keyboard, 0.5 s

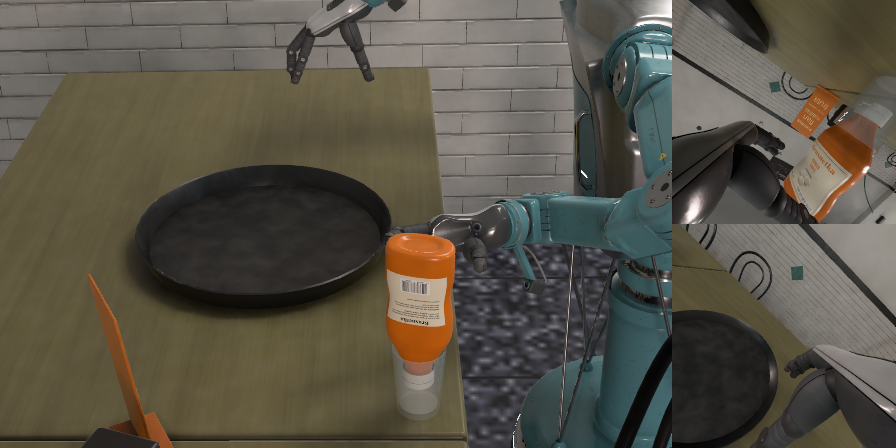R -27 695 1671, 0 100 0, -100 0 3, 96, tips 15 -12 123, 21 106 124, 4 106 125. L 103 743 1187, -33 -23 -92, 94 1 -34, 96, tips 15 9 124, 21 -102 125, 4 -103 125. Camera 1681, -1 50 86, 100 3 0

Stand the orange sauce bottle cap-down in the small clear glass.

L> a16 r1 w35
